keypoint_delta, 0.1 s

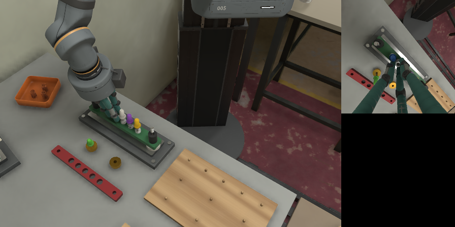R -157 661 548, 13 98 16, 58 -21 79, 15. Base. Camera 737, 0 77 64, 100 0 0

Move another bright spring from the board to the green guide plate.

R500501500488504483512496517 B500500500
